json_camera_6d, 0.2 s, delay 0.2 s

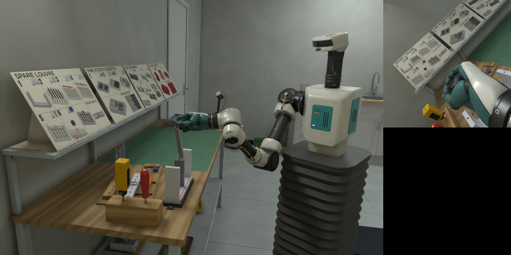R -68 -13 1140, -87 29 -39, -47 -24 85, 0, tips 18 36 106, 20 51 107, 7 45 62, -10 43 56, -22 42 51. Base. Camera 580, 2 -97 -23
{"arm": {"position": [-0.068, -0.013, 1.140], "rotation": [-0.155, -0.926, -0.344, -0.466, -0.238, 0.852], "gripper": 0.000, "thumb": [0.018, 0.036, 0.106], "index": [0.020, 0.051, 0.107], "middle": [0.007, 0.045, 0.062], "ring": [-0.010, 0.043, 0.056], "little": [-0.022, 0.042, 0.051]}, "base": [0.000, 0.000, 0.000]}

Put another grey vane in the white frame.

{"arm": {"position": [-0.070, 0.032, 1.150], "rotation": [-0.161, -0.923, -0.348, -0.466, -0.240, 0.852], "gripper": 0.000, "thumb": [0.018, 0.040, 0.105], "index": [0.020, 0.047, 0.105], "middle": [0.007, 0.045, 0.063], "ring": [-0.010, 0.043, 0.055], "little": [-0.021, 0.042, 0.051]}, "base": [0.000, 0.000, 0.000]}
